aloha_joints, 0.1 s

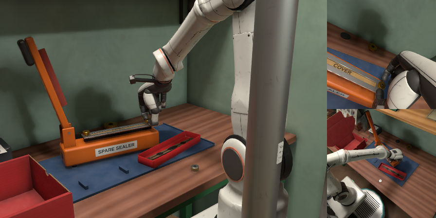R joints 13 2 123 -15 20 9, 603 -113 97, 3 -1 -100, 95 -30 4, 12, tips 24 43 155, 25 91 156, 9 61 105, -14 57 94, -31 55 84. Torso joints 459. Camera -309 541 507, 75 -59 -30, -62 -78 -1
[0.223, 0.029, 2.140, -0.267, 0.343, 0.149, 0.09, 0.024, 0.043, 0.155, 0.025, 0.091, 0.156, 0.009, 0.061, 0.105, -0.014, 0.057, 0.094, -0.031, 0.055, 0.084, 0.459]

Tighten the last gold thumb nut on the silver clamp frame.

[0.222, 0.030, 2.141, -0.268, 0.343, 0.153, 0.04, 0.024, 0.048, 0.155, 0.026, 0.087, 0.157, 0.009, 0.062, 0.105, -0.014, 0.057, 0.094, -0.030, 0.055, 0.085, 0.459]
